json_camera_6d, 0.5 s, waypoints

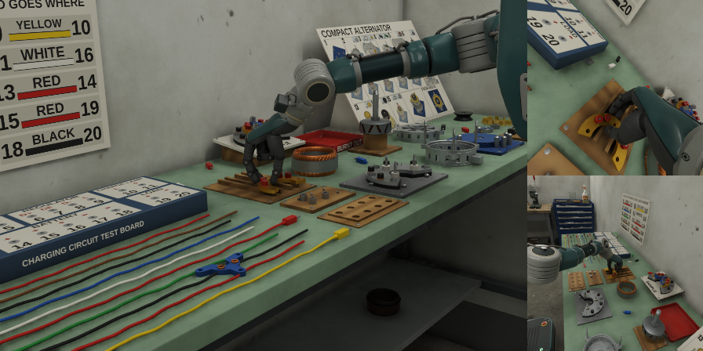R 4 3 1291, 3 96 27, -87 -10 47, 22, tips 15 29 124, 23 66 125, 6 66 125, -10 40 66, -21 39 60. Base. Camera 368, -4 -96 -27
{"arm": {"position": [0.004, 0.003, 1.291], "rotation": [-0.485, 0.250, -0.838, -0.874, -0.102, 0.475], "gripper": 0.022, "thumb": [0.015, 0.029, 0.124], "index": [0.023, 0.066, 0.125], "middle": [0.006, 0.066, 0.125], "ring": [-0.010, 0.040, 0.066], "little": [-0.021, 0.039, 0.060]}, "base": [0.000, 0.000, 0.000]}

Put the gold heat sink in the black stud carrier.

{"arm": {"position": [0.004, 0.002, 1.291], "rotation": [-0.485, 0.250, -0.838, -0.874, -0.102, 0.475], "gripper": 0.008, "thumb": [0.016, 0.039, 0.123], "index": [0.023, 0.060, 0.125], "middle": [0.006, 0.061, 0.124], "ring": [-0.010, 0.040, 0.065], "little": [-0.021, 0.039, 0.058]}, "base": [0.000, 0.000, 0.000]}
